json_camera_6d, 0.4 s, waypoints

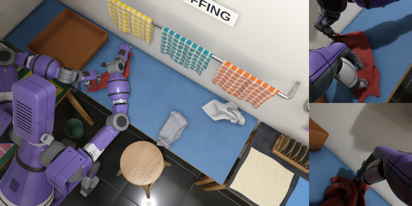R -176 -311 1505, 11 -11 99, 23 -96 -13, 0, tips 11 53 120, 20 40 121, 5 58 127, -13 52 122. L -354 -112 1458, -1 35 94, -85 49 -19, 30, tips 15 -27 124, 21 -70 125, 4 -74 125, -12 -68 122. Base. Camera 2126, 1 -35 -93
{"right": {"position": [-0.176, -0.311, 1.505], "rotation": [-0.967, -0.240, 0.083, 0.228, -0.964, -0.135], "gripper": 0.000, "thumb": [0.011, 0.053, 0.120], "index": [0.020, 0.040, 0.121], "middle": [0.005, 0.058, 0.127], "ring": [-0.013, 0.052, 0.122]}, "left": {"position": [-0.354, -0.112, 1.458], "rotation": [0.528, 0.796, -0.295, -0.849, 0.492, -0.192], "gripper": 0.030, "thumb": [0.015, -0.027, 0.124], "index": [0.021, -0.070, 0.125], "middle": [0.004, -0.074, 0.125], "ring": [-0.012, -0.068, 0.122]}, "base": [0.000, 0.000, 0.000]}

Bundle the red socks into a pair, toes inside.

{"right": {"position": [-0.176, -0.311, 1.505], "rotation": [-0.965, -0.248, 0.085, 0.236, -0.962, -0.136], "gripper": 0.051, "thumb": [0.016, 0.011, 0.123], "index": [0.021, 0.080, 0.124], "middle": [0.004, 0.075, 0.125], "ring": [-0.013, 0.075, 0.122]}, "left": {"position": [-0.354, -0.112, 1.458], "rotation": [0.525, 0.798, -0.295, -0.851, 0.489, -0.191], "gripper": 0.030, "thumb": [0.015, -0.027, 0.124], "index": [0.021, -0.070, 0.126], "middle": [0.004, -0.073, 0.125], "ring": [-0.012, -0.068, 0.122]}, "base": [-0.001, 0.000, 0.000]}
